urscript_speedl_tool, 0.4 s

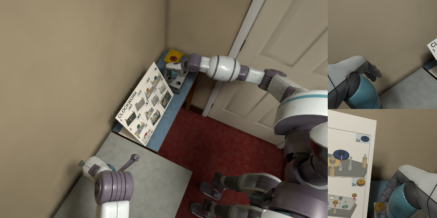R 43 1005 780, -26 95 -20, -65 -2 76, 7, tips 18 38 153, 24 76 155, 9 56 79. L -215 748 124, 0 100 0, 88 0 -47, 119, tips 21 14 152, 30 -130 154, 6 -130 154. Base. Camera 1897, 2 88 48, 100 -2 0

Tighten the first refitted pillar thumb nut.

speedl(in_tool([0.000, 0.000, 0.000, 0.00, 0.00, 0.00]), a=5) # right
rq_move(231) # right
set_thumb([0.001, -0.010, 0.000]) # right
set_index([-0.001, 0.013, -0.002]) # right
set_middle([0.000, 0.000, 0.000]) # right
speedl(in_tool([0.000, 0.000, 0.000, 0.00, 0.00, 0.00]), a=5) # left
rq_move(0) # left
set_thumb([0.000, 0.000, 0.000]) # left
set_index([0.000, 0.000, 0.000]) # left
set_middle([0.000, 0.000, 0.000]) # left
set_base([0.000, 0.000, 0.000])
